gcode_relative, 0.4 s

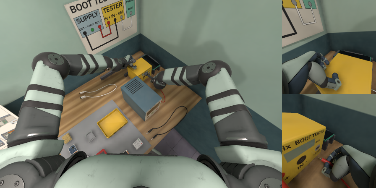R 624 -70 808, 30 43 -85, 77 -64 -5, 0, tips 15 29 90, 16 46 92, 6 37 55, -8 34 50. L 682 56 899, 20 -57 -79, -97 -22 -8, 23, tips 18 -12 90, 14 -58 91, 5 -37 62, -9 -34 55. Base. Head 1 60. Camera 123 2 1472, 50 1 -87, 2 -100 0

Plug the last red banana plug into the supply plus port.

T1 G91 G1 X-38.2 Y-18.8 Z33.8 A3.2 B8.1 C-0.9 S0.2
T1 M100 (thumb) -0.5 0.7 0.5
T1 M100 (middle) 0.0 0.5 -1.0
T1 M100 (ring) 0.0 0.5 -1.2
T2 G91 G1 X0.0 Y0.0 Z0.0 A0.0 B0.0 C0.0 S24.4
